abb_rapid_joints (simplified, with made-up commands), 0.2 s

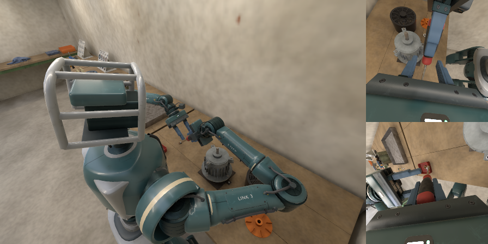R joints 85 35 -78 122 -86 56 -94, 352 48 303, 0 69 -72, -1 -72 -69, 29. L joints 96 63 -93 129 -64 50 147, 352 86 293, 1 -71 -71, -100 0 -1, 48. Torso joints 446. Base. Camera -29 -423 869, 46 64 -61, 76 -64 -10
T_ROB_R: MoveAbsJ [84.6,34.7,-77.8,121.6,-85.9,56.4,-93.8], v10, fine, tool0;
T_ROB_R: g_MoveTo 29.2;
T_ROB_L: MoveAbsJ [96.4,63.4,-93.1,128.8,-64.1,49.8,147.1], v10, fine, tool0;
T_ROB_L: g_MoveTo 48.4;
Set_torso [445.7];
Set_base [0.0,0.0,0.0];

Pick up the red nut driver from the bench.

T_ROB_R: MoveAbsJ [86.3,33.9,-77.6,119.7,-83.9,58.8,-91.8], v40, fine, tool0;
T_ROB_R: g_MoveTo 0.3;
T_ROB_L: MoveAbsJ [97.9,67.5,-90.2,127.0,-58.1,55.4,142.5], v200, fine, tool0;
Set_base [-0.1,0.0,0.0];
